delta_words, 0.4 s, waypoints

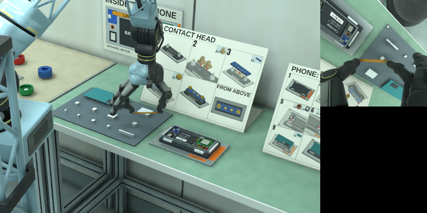R -20 896 1568, 0 100 1, -100 0 -8, 73, tips 0 -50 174, 30 110 167, 0 47 175, -30 111 167. Camera 975, 2 49 87, 100 -3 0

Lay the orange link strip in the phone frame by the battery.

R right 95 down 1 near 41 cw 20 close 15t500506499m500492499r500500500
